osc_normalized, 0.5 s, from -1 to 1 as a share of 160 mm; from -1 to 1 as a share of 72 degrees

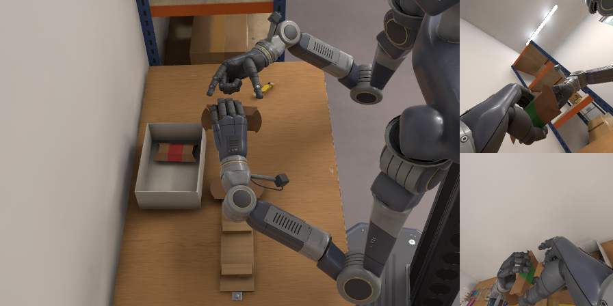R 475 -29 1028, -11 98 -14, 99 12 5, 72, tips 15 -12 123, 15 106 123, 6 43 74, -10 40 66, -22 39 59. L 473 19 1003, 33 -88 -35, -1 36 -93, 40, tips 15 -16 124, 21 -73 125, 4 -70 124, -12 -78 121, -27 -75 109. Base. Camera 249 951 1993, 16 -63 -76, -98 -19 -5

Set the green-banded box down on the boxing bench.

[-0.033, -0.463, -0.260, -0.455, -0.067, 0.023, -0.50, 0.000, 0.000, 0.000, 0.000, 0.000, 0.000, 0.000, 0.000, 0.000, 0.000, 0.000, 0.000, 0.000, 0.000, 0.000, 0.026, -0.316, -0.657, 0.494, 0.097, 0.052, 0.47, 0.000, 0.000, 0.000, 0.000, 0.000, 0.000, 0.000, 0.000, 0.000, 0.000, 0.000, 0.000, 0.000, 0.000, 0.000, 0.000, 0.000, 0.000]
